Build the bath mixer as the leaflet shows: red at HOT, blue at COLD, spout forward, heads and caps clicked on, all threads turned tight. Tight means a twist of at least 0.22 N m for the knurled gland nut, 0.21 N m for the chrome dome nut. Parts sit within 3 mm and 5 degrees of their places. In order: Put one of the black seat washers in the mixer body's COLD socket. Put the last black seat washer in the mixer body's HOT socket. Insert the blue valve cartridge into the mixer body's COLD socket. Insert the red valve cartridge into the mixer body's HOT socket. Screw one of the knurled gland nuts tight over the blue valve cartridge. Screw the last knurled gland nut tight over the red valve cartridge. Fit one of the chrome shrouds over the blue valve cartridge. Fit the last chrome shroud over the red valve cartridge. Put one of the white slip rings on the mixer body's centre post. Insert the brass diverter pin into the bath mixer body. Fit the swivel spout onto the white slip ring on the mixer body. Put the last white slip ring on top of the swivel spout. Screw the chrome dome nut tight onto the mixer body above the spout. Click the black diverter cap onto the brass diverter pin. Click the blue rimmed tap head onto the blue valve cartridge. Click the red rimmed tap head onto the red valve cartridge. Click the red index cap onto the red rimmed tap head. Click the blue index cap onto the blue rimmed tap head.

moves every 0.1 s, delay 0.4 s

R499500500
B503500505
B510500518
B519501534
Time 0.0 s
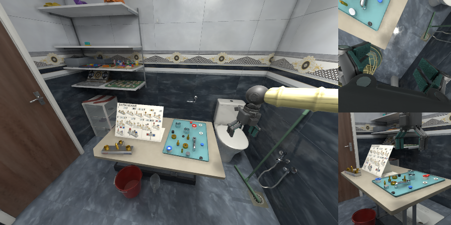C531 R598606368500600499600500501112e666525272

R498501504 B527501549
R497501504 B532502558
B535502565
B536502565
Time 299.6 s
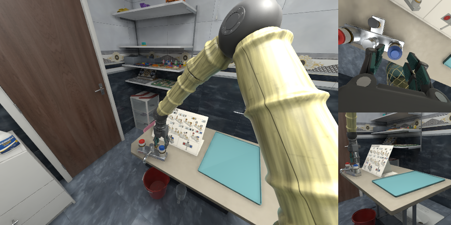C531 R488639384500600500593500464060e544492326

R526474477e527480471
R519482483e520487480
R512489491
R504496497
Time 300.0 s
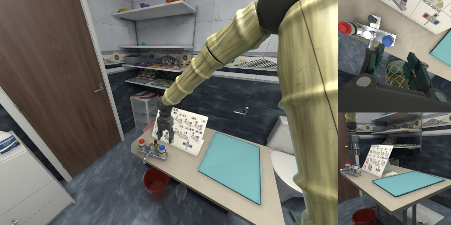C531 R496620377500600500593500464060e555479313

hold
hold
R500500500
hold
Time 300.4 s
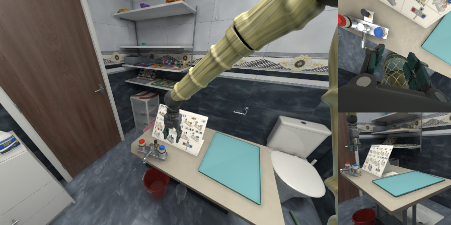C531 R505611370500600500593500464060e565473304

hold
hold
hold
hold
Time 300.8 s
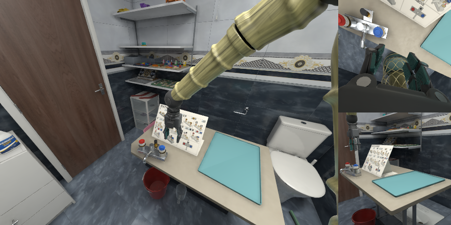C531 R505611369500600500593500464060e565473303

hold
hold
hold
hold
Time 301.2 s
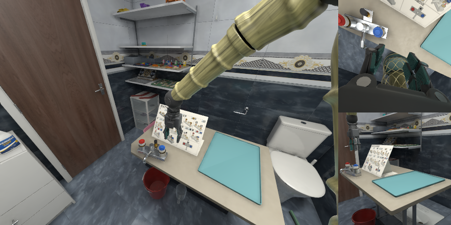C531 R505611369500600500593500464060e565473303

hold
hold
hold
hold
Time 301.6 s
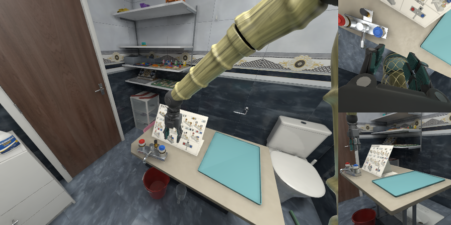C531 R505611369500600500593500464060e565473303

done
